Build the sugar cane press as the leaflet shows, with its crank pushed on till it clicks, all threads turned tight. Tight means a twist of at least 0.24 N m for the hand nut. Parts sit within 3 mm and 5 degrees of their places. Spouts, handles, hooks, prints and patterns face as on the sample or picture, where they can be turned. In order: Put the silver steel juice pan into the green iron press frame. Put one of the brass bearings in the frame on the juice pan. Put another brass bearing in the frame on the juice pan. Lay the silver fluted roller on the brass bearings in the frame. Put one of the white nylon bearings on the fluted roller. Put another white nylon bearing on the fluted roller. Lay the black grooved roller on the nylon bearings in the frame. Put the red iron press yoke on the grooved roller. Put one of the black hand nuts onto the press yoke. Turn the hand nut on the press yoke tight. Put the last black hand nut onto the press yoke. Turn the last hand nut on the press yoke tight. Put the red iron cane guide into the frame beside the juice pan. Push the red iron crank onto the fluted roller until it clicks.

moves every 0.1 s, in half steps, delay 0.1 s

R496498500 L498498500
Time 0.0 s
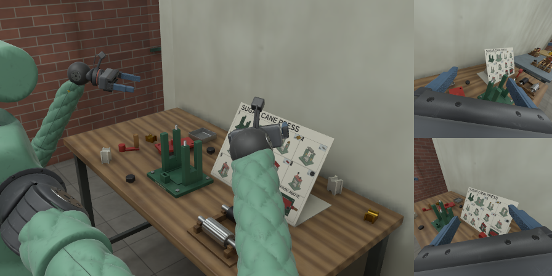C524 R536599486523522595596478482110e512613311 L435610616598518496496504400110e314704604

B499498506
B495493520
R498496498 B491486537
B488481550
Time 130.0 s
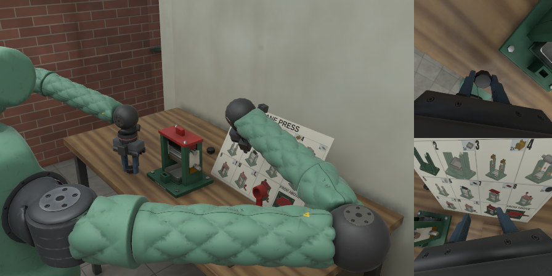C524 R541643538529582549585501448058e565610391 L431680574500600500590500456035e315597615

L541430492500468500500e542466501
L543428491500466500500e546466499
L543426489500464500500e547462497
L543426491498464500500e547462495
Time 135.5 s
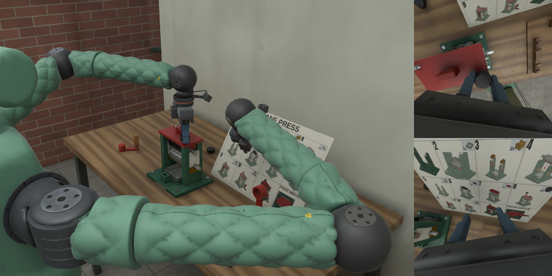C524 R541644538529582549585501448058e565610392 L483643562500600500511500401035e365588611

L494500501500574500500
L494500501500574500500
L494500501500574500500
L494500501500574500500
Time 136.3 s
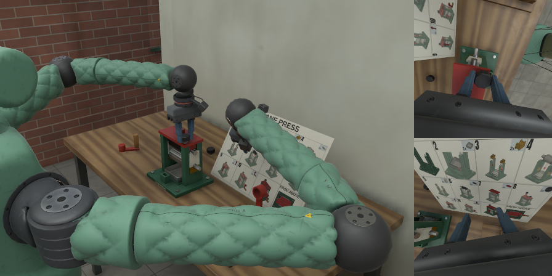C524 R541644538529582549585501448058e565610392 L483643562500600499416500446035e366596612

L494500501502574500500
L496500502502574498500
L496498502500572498500
L496498502500574498500
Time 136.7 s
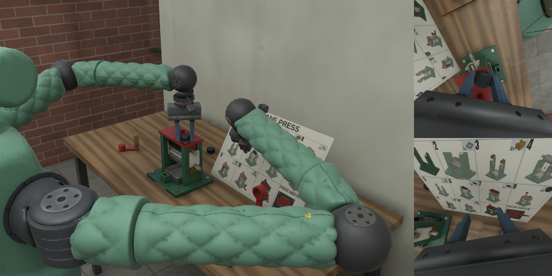C524 R541643538529582549585501448058e565610392 L482643562500600499400500498035e367600612

L496498502500574498500
L496500502500572498500
L496500502500574498500
L496498502500576498500
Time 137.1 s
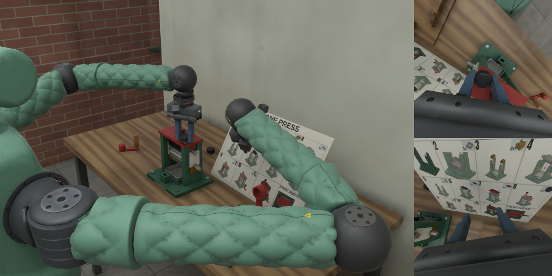C524 R541643538529582549585501448058e565610392 L482643562500600500414500551035e367603612

L496498502500574498500
L496500502500572498500
L496500502500572498500
L496500502500574498500
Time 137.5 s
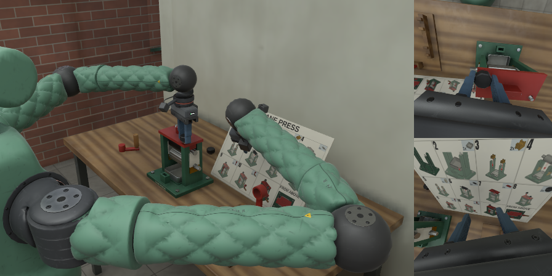C524 R541643538529582549585501448058e565610392 L482643562500600500454500589035e368605613

L496500502500574500500
L496500502500560500500
L496500502500530500500
hold
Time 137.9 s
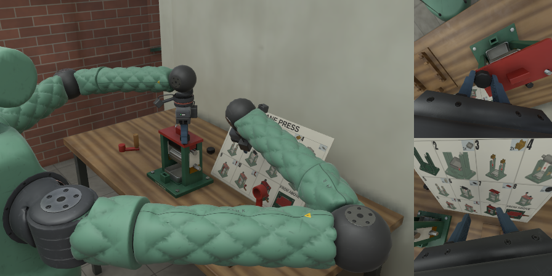C524 R541643538529582549585501448058e565610392 L482643562501600500505500600035e368608613

hold
L496498500
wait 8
L496498500500500500512
hold
hold
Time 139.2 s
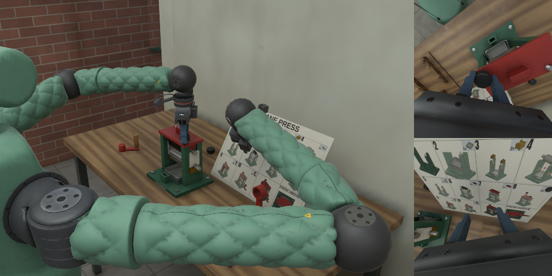C524 R541644538529582549585501448058e565610392 L482643562500600500508500600035e368608613

hold
L498496498500492500500
L500494498500476502500
L498494500500450502500
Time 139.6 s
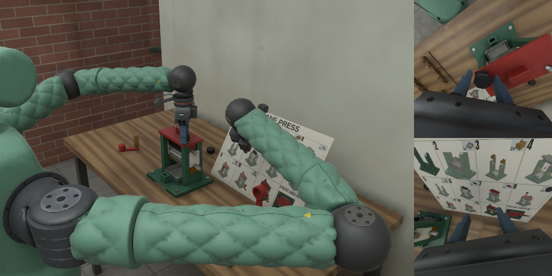C524 R541643538529582549585501448058e565610392 L482644562500600500506500600047e368608613

L498496500500420500500
L496498500502400500500
L496498500502392500500e504490498
L498496498500392498500
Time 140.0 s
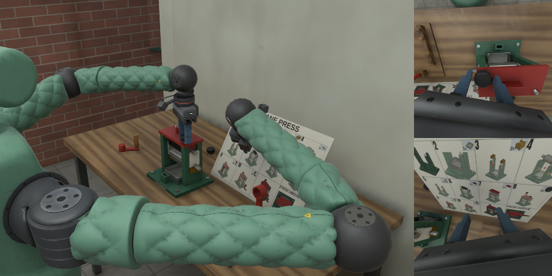C524 R541644538529582549585501448058e565610392 L482643562499600500452499588047e368606612

L498496498500392498500
L496498500500392500500
L496498500500392500500e502488498
L498498500500394500500
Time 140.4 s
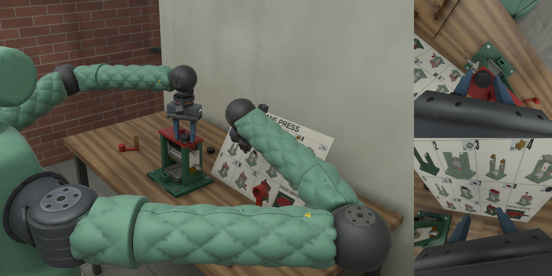C524 R541643538529582549585501448058e565610392 L482643562499600500403499524047e368603612

L498496500500392500500
L498496500500392498500
L496496500502390498500
L496496500502392500500e504482496
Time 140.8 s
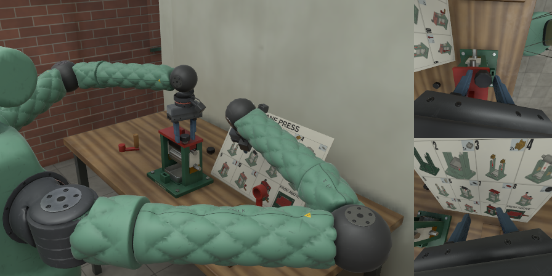C524 R541643538529582549585501448058e565610392 L483643562500600500416500446047e367600612

L498496500500392500500
L498496498500394500500
L496498498500390500500
L496498500500390500500
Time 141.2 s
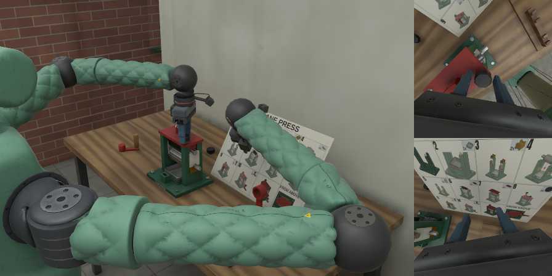C524 R541643537529582549585501448058e565610392 L483643562499600500482500402047e367595612

L496498502500390500500e504486496
L498496500502392498500
L498496498502392500500
L496496498500394500500
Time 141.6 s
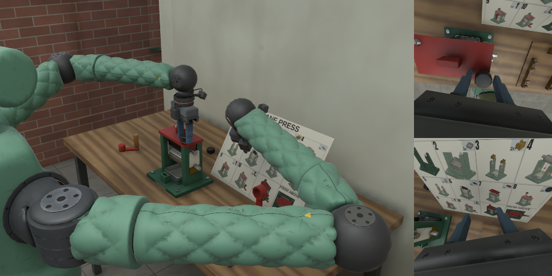C524 R541643538529582549585501448058e565610392 L483643562500600500561500421047e366591611

L498496500500392498500e505480494
L496498500500394500500
L496496500500392500500
L498498500500392500500
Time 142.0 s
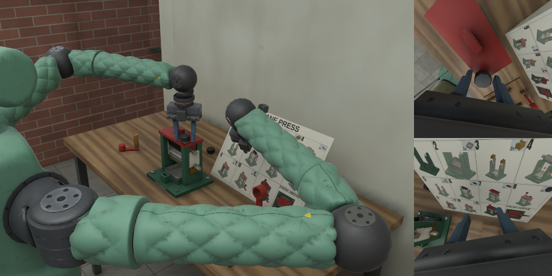C524 R541643538529582549585501448058e565610392 L482643562500600500600500491047e365586610

L498498500500394500500
L498496500502420500482
L496496500500462500500
L496498498500504500500e508504499
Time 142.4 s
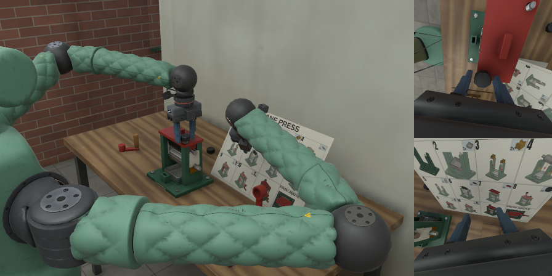C524 R541644538529582549585501448058e565610392 L483643562499600500579500561047e365581609

L496498500500530500500e510508499
L496498500500556500500
L496498500500586500500
L496498500500602500500
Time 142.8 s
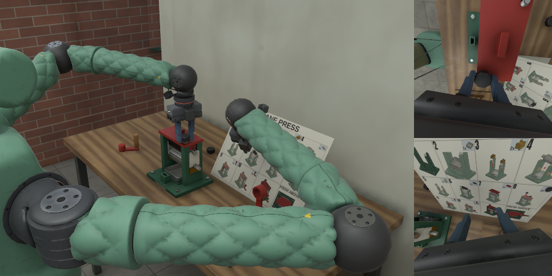C524 R541644538529582549585501448058e565610392 L482643562499600500590500544035e365582609

L496498500498608500490
L496498500498608500500e512532505
L496498500500608500500
L496498500500610500500
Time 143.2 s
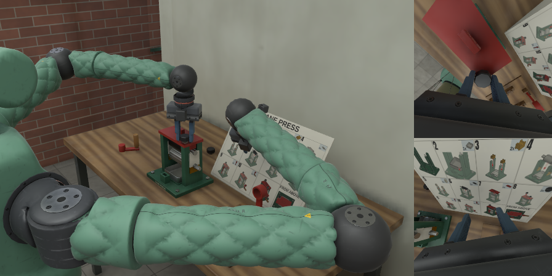C524 R541643538529582549585501448058e565610392 L482643562500600500594500466035e365588610

L496498500500608500500
L496498500500608500500e514528502
L496498500500608500500
L496498500500610500500
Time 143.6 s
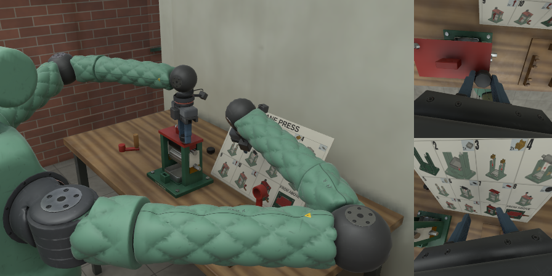C524 R541644538529582549585501448058e565610392 L482643562500600500539500408035e366593611

L496498500498608500500e510520501
L496498500498608500500
L496498500500608500500
L496498500500608502500
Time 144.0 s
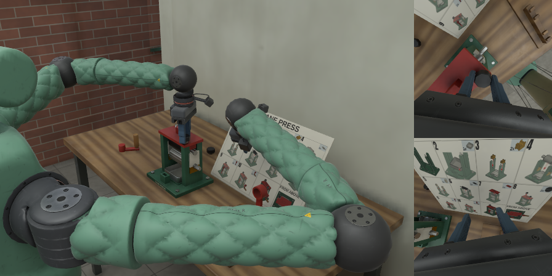C524 R541643538529582549585501448058e565610392 L483643562500600500458500409035e366596612

L496498500500608502500
L496498500498608500500
L496498500498610502500e512520499
L496498500500608502500
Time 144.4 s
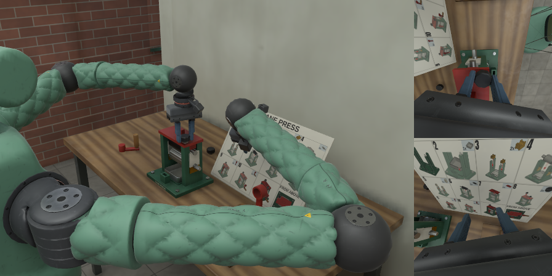C524 R541644538529582549585501448058e565610392 L483643562500600500405500470035e367601612

L496498500500608502500
L496498500500610502500
L496498500500610502500
L496498500500610502500e510514499
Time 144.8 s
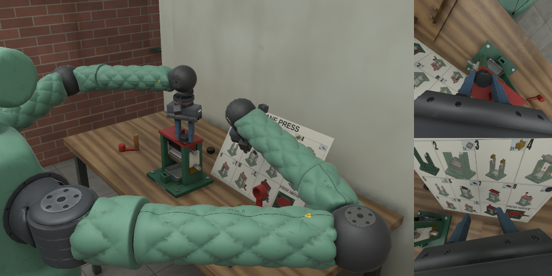C524 R541644538529582549585501448058e565610392 L483643562500600500413500549035e368605613

L496498500500610500500
L496498500500610500500
L496498500500606500500
L496498500500584500500
